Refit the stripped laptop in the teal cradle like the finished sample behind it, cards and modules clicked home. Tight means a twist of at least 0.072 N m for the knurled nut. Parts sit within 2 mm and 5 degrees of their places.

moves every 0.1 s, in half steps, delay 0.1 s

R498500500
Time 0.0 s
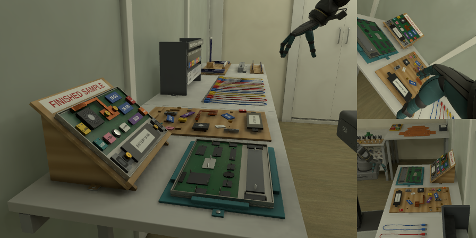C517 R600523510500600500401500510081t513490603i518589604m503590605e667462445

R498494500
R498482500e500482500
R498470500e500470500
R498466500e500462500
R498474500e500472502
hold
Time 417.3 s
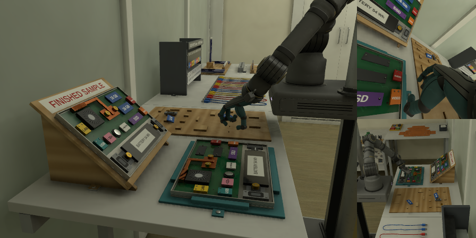C517 R540574472497600500443498582022t514515590i514563591m505537562e611473471

R512496613508588501500
R512494613508588499500
R512494613508588499500
R512494613508588497500
R512496613508588497500
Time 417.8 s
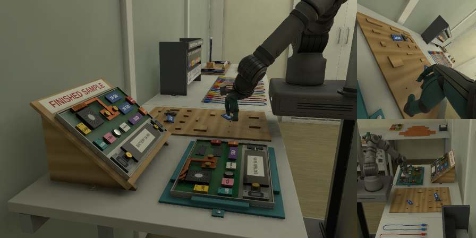C517 R542573494498600507497493600022t514515590i514563591m505537562e602475471

R512494613506588497500
R510494614506588495500
R510494614506588495500
R510496614505588493500
R512496613505586493500
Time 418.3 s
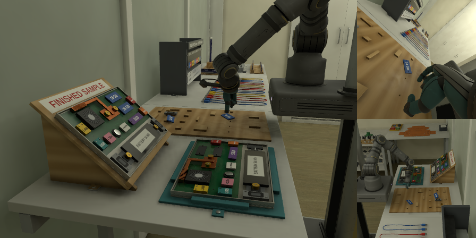C517 R545572515506599510552488585022t514515590i514563591m505537562e586477475

R512496611503584494500
R512496607503580494500
R510496595501572494500
R509496580502560496500
R506496558502544496500
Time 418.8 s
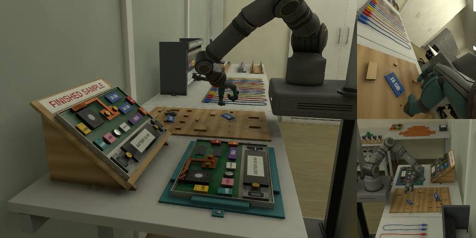C517 R547572535515599507587484546022t514515590i514563591m505537562e570482485

R504498538502528498500
R502498522
R501500512500506500500
hold
hold
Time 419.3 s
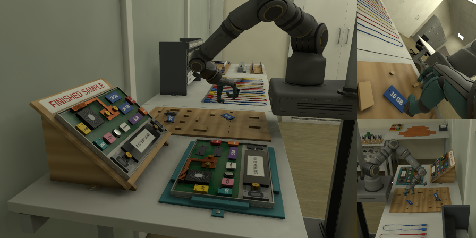C517 R548571541517598505593482531022t514515590i514563591m505537562e566483489

hold
R498506502
R498516500
R498532500
R498546500
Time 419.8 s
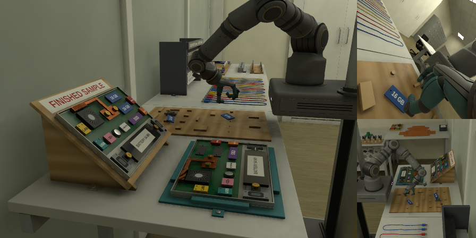C517 R548573541517598505593483531022t514515590i514563591m505537562e565485489

R498556502500502500500
R496558502
R498556502
R500552502
R502542502
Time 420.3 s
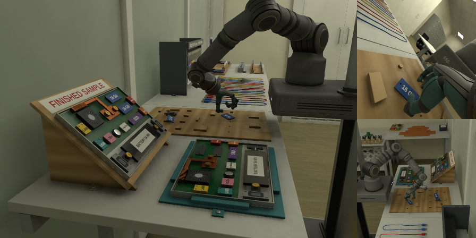C517 R548584541517598505593482531022t514515590i514563591m505537562e561492490

R504530502
R502518502
hold
hold
hold
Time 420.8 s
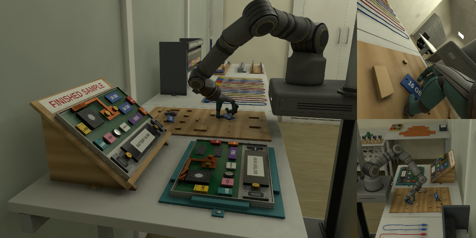C517 R548588541517598504594482531022t514515590i514563591m505537562e560494490

R500500502502500500500
hold
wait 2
Rt500502500i500497500
Rt500504500i500495500
Rt500504500
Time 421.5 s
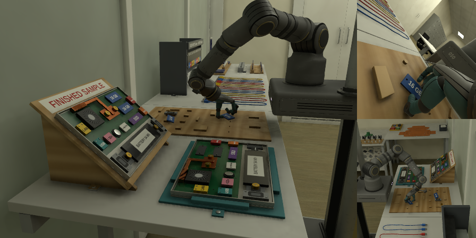C517 R548588541517598505594482530019t514517590i514561591m505537562e560494490

Rt500504500i500495500
Ri500495500
Rt501500500i500499500
Rt500501499i500497498m500500499
Rt500502499i501497498m500500498
Rt500504499i501496499m500500497
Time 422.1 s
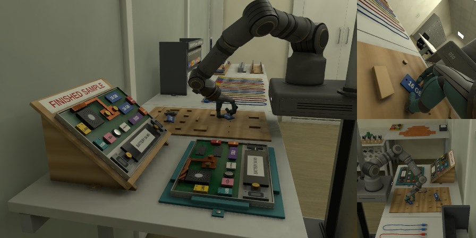C517 R548588541517598505594482530015t514519590i514558591m505537561e560494490

Rt500504499i501495499
Rt500504499i501494499m500500497
Rt500505498i501493498
Rt500506498m500500498
hold
Rt500507498i501492497m500500498
R500500502
R500494502t500508497i501490496m500500498
R500484500
R500466498500496500500
